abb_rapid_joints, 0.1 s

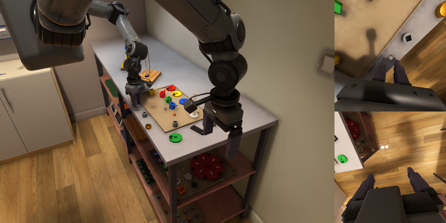R joints -14 124 -18 115 -46 17 120, 346 -524 259, 0 0 -100, 0 -100 0, 94. L joints 71 26 -113 111 -66 -27 -66, 306 103 38, 0 0 -100, -86 -51 0, 23. Torso joints 728. Base. Camera 26 -896 686, 34 75 -57, 90 -43 -3
T_ROB_R: MoveAbsJ [-14.2,124.1,-17.7,114.7,-46.3,17.2,120.5], vmax, fine, tool0;
T_ROB_R: g_MoveTo 94.0;
T_ROB_L: MoveAbsJ [70.6,25.9,-113.2,111.1,-65.5,-27.5,-66.5], vmax, fine, tool0;
T_ROB_L: g_MoveTo 23.4;
Set_torso [727.6];
Set_base [0.0,0.0,0.0];

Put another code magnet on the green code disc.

T_ROB_L: MoveAbsJ [68.9,25.5,-114.0,108.5,-63.3,-28.4,-68.9], vmax, fine, tool0;
Set_base [0.0,0.1,0.0];
